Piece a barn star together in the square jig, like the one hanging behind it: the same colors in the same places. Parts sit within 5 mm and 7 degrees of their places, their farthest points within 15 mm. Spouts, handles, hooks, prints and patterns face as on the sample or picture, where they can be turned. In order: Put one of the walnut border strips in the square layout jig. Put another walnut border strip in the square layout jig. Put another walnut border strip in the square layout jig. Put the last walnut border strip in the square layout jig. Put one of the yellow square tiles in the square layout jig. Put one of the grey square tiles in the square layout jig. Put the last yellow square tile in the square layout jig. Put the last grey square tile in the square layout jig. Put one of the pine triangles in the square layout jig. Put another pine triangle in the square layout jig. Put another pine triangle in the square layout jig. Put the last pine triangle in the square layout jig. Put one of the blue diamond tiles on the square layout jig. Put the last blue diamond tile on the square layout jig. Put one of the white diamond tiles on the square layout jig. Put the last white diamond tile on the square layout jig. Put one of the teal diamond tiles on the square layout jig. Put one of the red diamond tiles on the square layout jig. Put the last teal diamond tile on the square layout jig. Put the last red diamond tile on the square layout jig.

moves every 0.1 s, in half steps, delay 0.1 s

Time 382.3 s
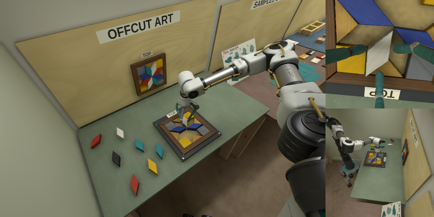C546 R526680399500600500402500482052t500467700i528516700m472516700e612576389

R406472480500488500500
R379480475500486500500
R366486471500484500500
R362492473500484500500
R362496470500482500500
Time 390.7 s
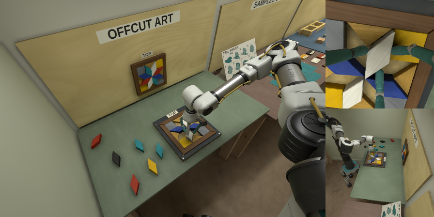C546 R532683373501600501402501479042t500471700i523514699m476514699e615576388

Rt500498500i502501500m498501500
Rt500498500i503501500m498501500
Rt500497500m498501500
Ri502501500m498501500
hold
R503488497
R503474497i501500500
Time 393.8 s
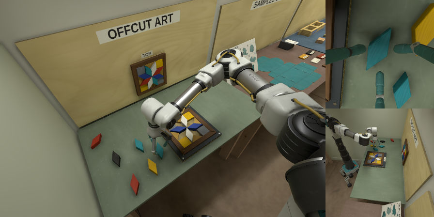C546 R489679351500600500404500473053t500467700i529517699m472517699e569584391

hold
hold
R501510496
R501522496
R501534496
R500536497t500504499i498499500m502498500
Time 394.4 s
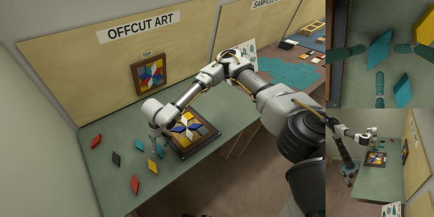C546 R489681351500600500404500473053t500467700i529517699m472517699e569584391

R500530497502500501500t500506499i496498500m504497500
R503522497
R503512497t500504500i496497500m504498500
Rt500499500i496497500m500500501
Rt500503499i496497499m504497499
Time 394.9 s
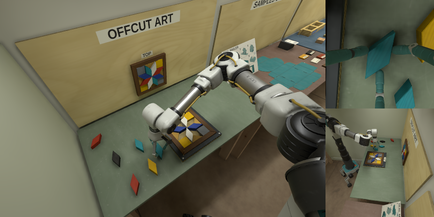C546 R489687351500600500404500473044t500472699i525515700m476515700e568586390

Rt500505499i496497498m505496498
Rt500506499i497497499m506496498
Rm504496499
hold
R501496496m503495499
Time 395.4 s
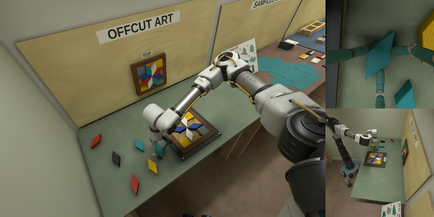C546 R489687351500600500404500473041t500472699i523514699m477514699e568586390

R501482496
R503466497
R511452502500496500500
R525444511500492500500
R550434522500482500500
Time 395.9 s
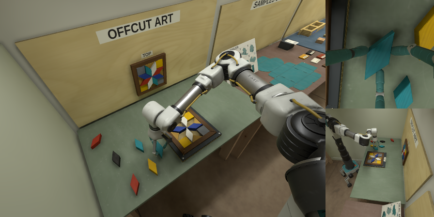C546 R491681352500600500404500471041t500472699i523514699m477514699e570584391

R573428534500472500500
R595440546500464500500i498497499m503494499
R610462553500458500500
R617482557501454498500
R620492557501452498500
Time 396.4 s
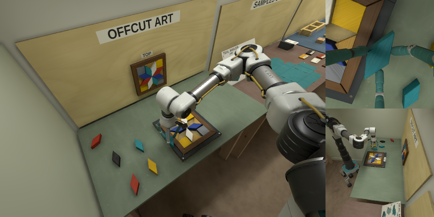C546 R508672361499600500414499449042t500472699i523514699m476513699e593580392

R622496558501452498500
R622500558501452498500i499496500m503496499e639482467
R619508558501454498500e635484461
R616516556500456497500e620488456
R594518544500464497500
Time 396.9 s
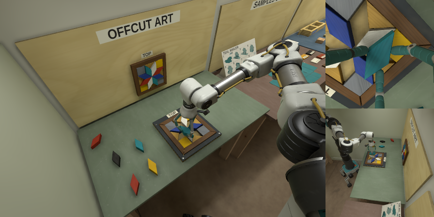C546 R530672373499600500432500426042t500472699i523514699m477513699e615576388

R569516531500472500500
R538510517
hold
R506500500501498498500
R501498498
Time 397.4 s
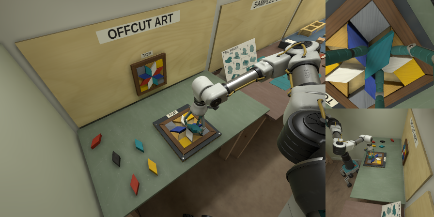C546 R541675378499600500445500417042t500472699i523513699m477513699e629574382

hold
hold
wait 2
R497498497
hold
hold
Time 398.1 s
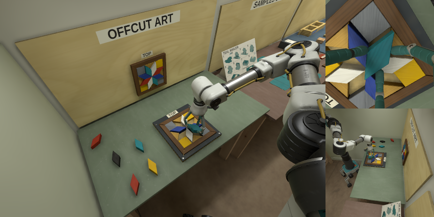C546 R541675378500600500444500417042t500472699i523513699m477513699e628574382

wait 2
R505504494502496501500
R508508491502492501500
R508512491
R505512494
R497512500
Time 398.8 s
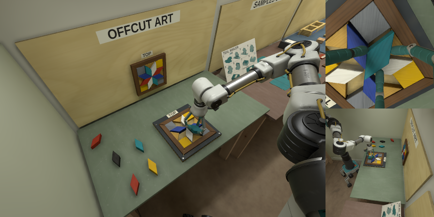C546 R542676378500600501447501415042t500472699i523513699m477513699e629574382

R493512505
R495516503
R497518500
R500514497500498500500
R503510497t500504499i499497499m502497499
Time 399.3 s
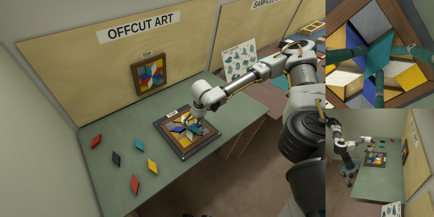C546 R541680378500600501447501415042t500472699i523513699m477513699e627574383

R503502497t500501500i500499500m501499500
R503498497501498498500t500499500i501500500m499500500
Rt500499500i501501500m498501500
Rt500498500i502501500m498501500
R500496497t500498500i503501500m498501500
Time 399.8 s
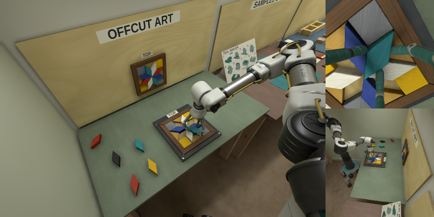C546 R541681378500600501448501414044t500470699i524514700m476514699e626574383

Ri503502500m497501500
hold
hold
R500482497
R498470496t500499500i501500500m499501500
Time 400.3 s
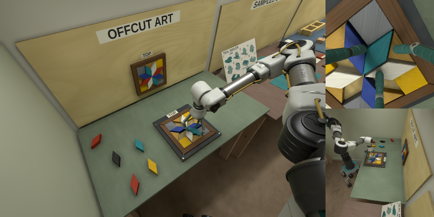C546 R541681378500600501449501414051t500468699i527516700m472516699e626574383

R482470484500498500500
R460480470500496500500
R427492450500492500500
R402498433499490502500
R389500417499488502500
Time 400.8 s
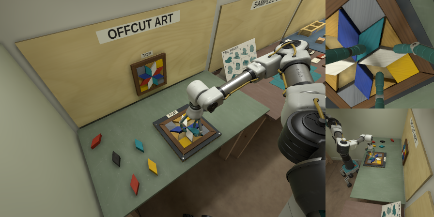C546 R532677372500600501452501412052t500467699i528516700m471516699e617576387

R386500409500488500500
R385498403500488500500
R388498400500488500500
R389498399499488502500e355522509
R393498397499488502500e352514499
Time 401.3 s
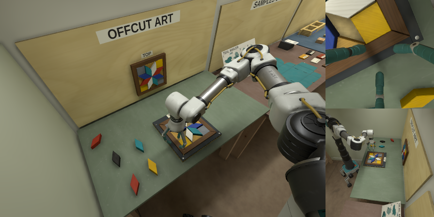C546 R511677355500600501458501409052t500467699i528516700m471516699e594581392

R393496397499488502500
R395496396499488502500
R396496394499488502500
R396496394499488502500
R396496394499490502500
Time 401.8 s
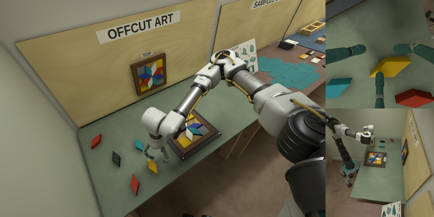C546 R489677335500600500466500406052t500467699i528516700m471516699e563584390

R396498394500488500500
R395502396500488500500e368508436
R398508401502488501500
R416510419500492503500
R439510442500494503500
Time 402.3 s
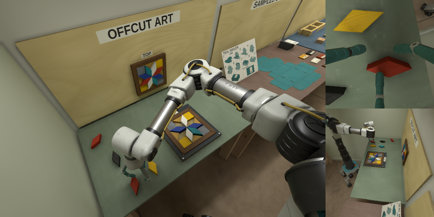C546 R467679313501600500474500403052t500467699i528516700m471516699e530587375

R468506467
hold
hold
hold
R501498498
hold
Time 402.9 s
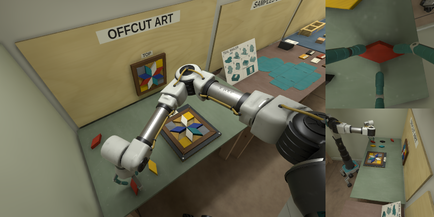C546 R462680309500600500476500403052t500467699i528516700m471516699e526588372

hold
hold
hold
R504498498
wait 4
R500508497
R500522497
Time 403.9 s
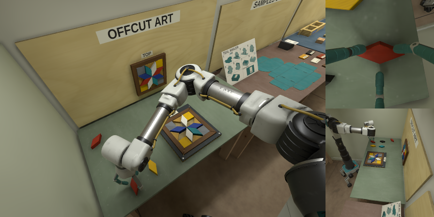C546 R462680309499600500476500403052t500467699i528516700m471516699e527588372

R500532497
R500536497t500503500i497499500m502499500
R500530497t500505500i496498500m504498500
R503524497i496498500
Rt500505500i496497500m504498500
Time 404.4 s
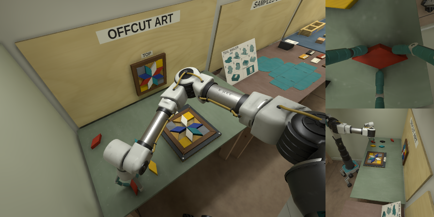C546 R462686309500600500476500403046t500471699i525515700m474515699e526591371

Rt500504500i496498500m500500501
R501500498t500503499i495497499m505497499
Rt500503499m508495498
Rt500504499i494498498m511494497
Rm509494498
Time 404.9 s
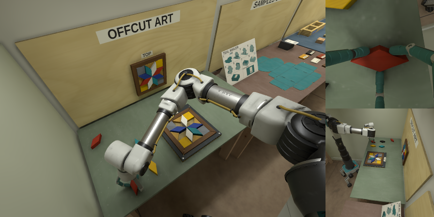C546 R462687309500600500476500403041t500474699i523512699m475515700e526592371

Ri494500499m508495498
R501494498
R501482498
R503466500
R510450506500502500500
R521440518500508500500
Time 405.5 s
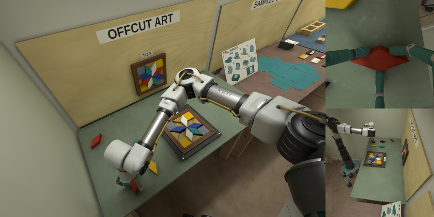C546 R462686309500600500476500403040t500475699i522512699m475515700e526591371

R544430541500516500500e557464544
R567428566500526500500e585460558
R587442586498534499500e611464567
R599464599498538499500
R605484604501540498500
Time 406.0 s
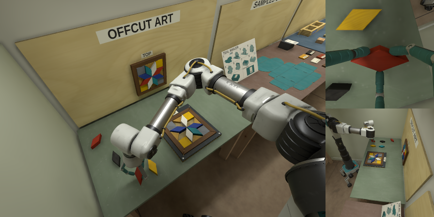C546 R471673318499600500464500407040t500475699i522512699m475515700e538584380

R607494606501542498500
R607496606501542498500
R607498606501542498500
R606496607501542498500
R607498606501542498500
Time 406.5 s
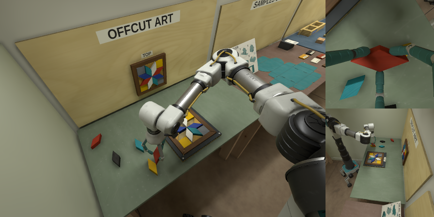C546 R492671340499600500439499421040t500475699i522512699m475515700e567582391

R607498606500542500500
R607500606500542500500
R606506607501542498500
R602516602501540498500
R582518582501532498500
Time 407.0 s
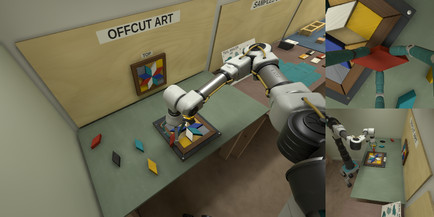C546 R513672363499600500419499442040t500475699i522512699m475515700e598579392

R561516558501522498500
R533510532501512498500
R515504513e524504494
Re510506498
hold
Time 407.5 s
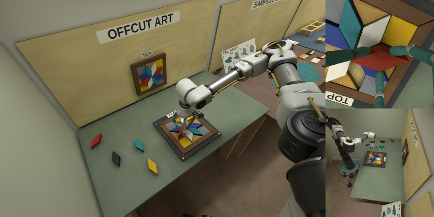C546 R524675375500600500411500455040t500475699i522512699m475515700e611576389

hold
hold
R497504492
R495510488500498503500
R495514488
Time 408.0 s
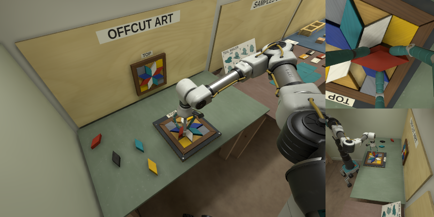C546 R524675375500600500410500455040t500475699i522512699m475515700e611577389

R499512492
R503512500
R506512505
R508514507500502500500
R506516502
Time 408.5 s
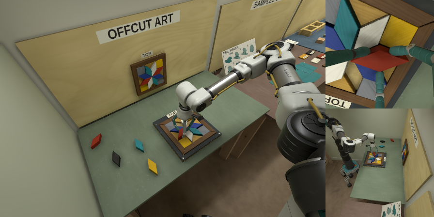C546 R524679374499600500411500455040t500475699i522512699m475515700e611577389

R501514498500500500500
R500510494t500502499i496500499m506496498
R500502494t500501500i499500500m502499500
R501496496t500499500i501500500m499500500
Rt500499500i501501500m499501500
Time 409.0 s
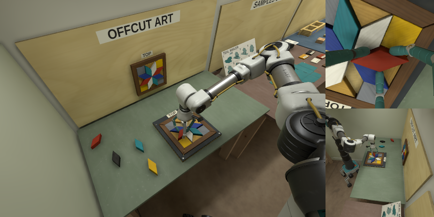C546 R524681374500600500411500455041t500474699i522512699m474515700e610578389

Rt500498500i502501500m499501500
Rt500497500i502502500m498501500
Rt500495500i504503500
Rm499500500
hold
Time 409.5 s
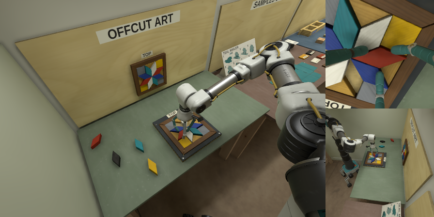C546 R524681374499600500411500455048t500470699i525514699m472516700e610577389

R501490498
R501474498i501500500
R490466494500498500500t500499501
R469470489
R438480483500494500500t500499500i501501500
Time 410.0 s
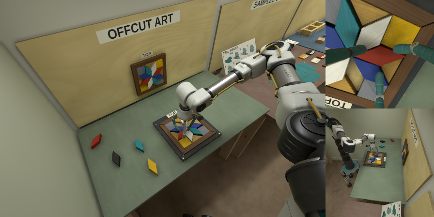C546 R524678374499600500411499455052t500468699i528516699m471516700e610577389

R403488477500492500500
R379490472500490500500
R367492467500490500500e365516515
R363494466500490500500e360514506
R364496467502490501500e364508498
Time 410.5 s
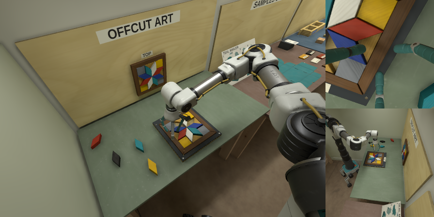C546 R503676370500600499414500449053t500467699i529517699m471516700e586581393

R364498467502490501500e363508490
R364498467502490501500
R364502467500490500500
R364510467500490500500
R383516470502490501500
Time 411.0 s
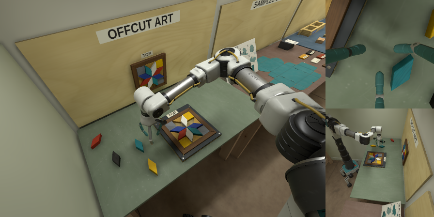C546 R478676364500600500417500444053t500467699i529517699m471516700e564582390

R410520475502492501500
R445514484
hold
hold
R500498497
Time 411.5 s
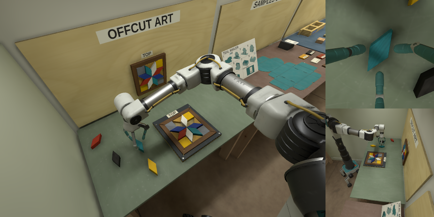C546 R460679360501600500420501440053t500467699i529517699m471516700e546585384

hold
hold
R503510497
R503522497
R503534497
R500536497t500502500i498499500m503498500e491510495
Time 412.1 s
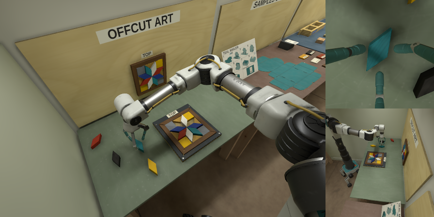C546 R460681360500600500420500440053t500467699i529517699m471516700e546586384

R500530497t500505500i496498500m505497500
R501522498m505497500
R501512498t500505500i496497500m505497500
Rt500499500i496497500
Rt500501500i498498500m503498499
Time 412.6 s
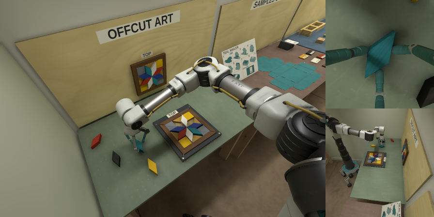C546 R460687360500600500420500440044t500471699i525515700m476514700e545587383

Rt500505499i495497498m505497498
Rt500507498
Rt500507499i496496499m503497499
hold
R503494497t500505499i497494499
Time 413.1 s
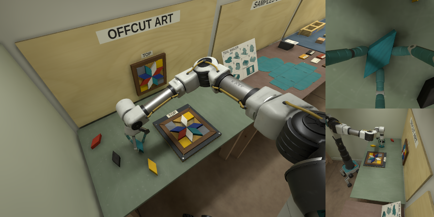C546 R460688360500600500420500440040t500472699i523515699m480513699e545587383

R503482497m502496499
R504466498
R511452502499498502500
R523442510499496502500
R547432522500492500500
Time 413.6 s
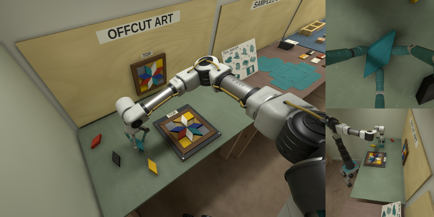C546 R461683360500600500420500440040t500471699i523514699m480512699e548585385

R571428535500488500500
R591440547500486500500i497494499m501497500
R606460555500484500500
R616480558501482498500
R618492560501480498500
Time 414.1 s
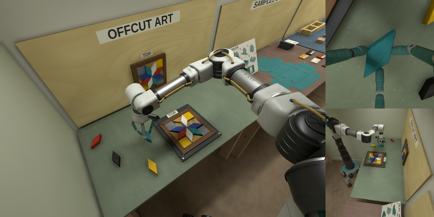C546 R476672369499600500426499433040t500471699i523514699m479512699e567581391

R618496560500480497500
R618498560498480499500
R618498560500482500500
R618500560500482500500
R618508560501482498500
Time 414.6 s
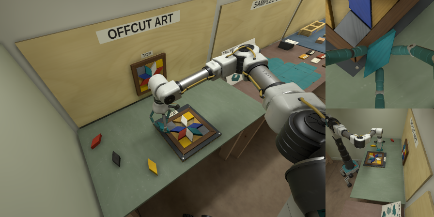C546 R497672380499600500435499424040t500471699i523514699m479512699e587580393

R613516556501482498500
R593518546501484498500
R568514532
R538508517500494500500
hold
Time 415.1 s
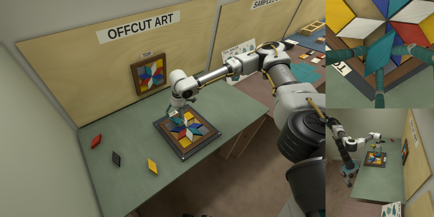C546 R518675392500600500444500417040t500471699i523514699m479512699e608577390

hold
hold
hold
R496504499500494500500
R492510501498490499500
R492512501
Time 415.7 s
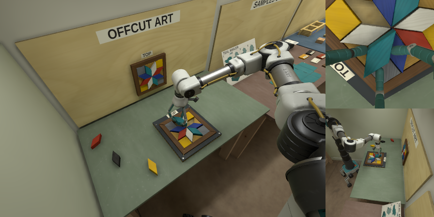C546 R519675393500600500445500417040t500471699i523514699m479512699e608577390

R494512500
R503512497
R508512494502498501500
R509514492
R507516495
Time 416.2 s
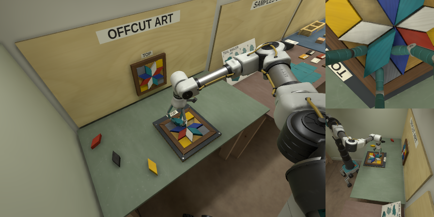C546 R518678393500600499448499414040t500471699i523514699m479512699e606578390

R503512497
R500508500500502500500t500504499i498496499m500498499
Rt500501500i499499500m500499500
R500498497t500499500i501500500m499500500
Rt500499500i501501500m499501500
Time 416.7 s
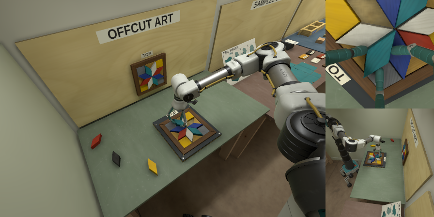C546 R519681393500600499448499414040t500471699i523514699m479512699e606578390

R500494497t500498500i502501500m498501500
Rt500498500i502501500m498502500
Rt500498500i503501500m495503500
Rm495503500
Ri502501500
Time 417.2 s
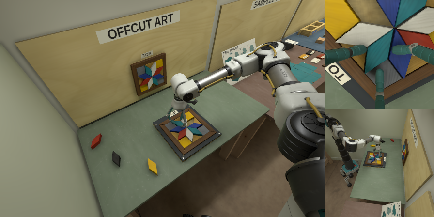C546 R519681393500600499448499415047t500468699i526515699m476514699e606578390

R503488497
R503474497
R491466495m499500500
R471470488500502500500
R439480479500504500500
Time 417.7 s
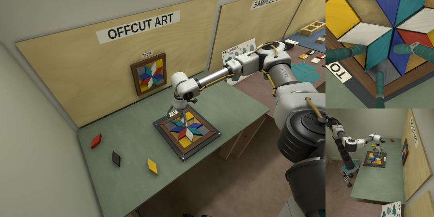C546 R519678393500600499448499415051t500467699i528516699m472516699e607577390

R403486469500508500500
R378490463500508500500
R365494460500510500500e369514511
R362496457502510501500e363508503
R362496457502510501500
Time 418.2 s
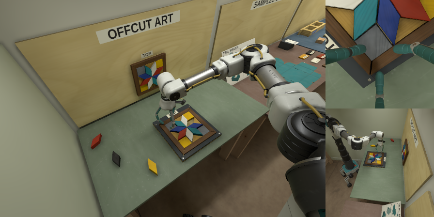C546 R497676387500600499444499417052t500467699i528516699m472516699e584581393

R364494459502510501500
R364496459502510501500
R364496459502510501500
R364498456502510501500
R362496457502510501500
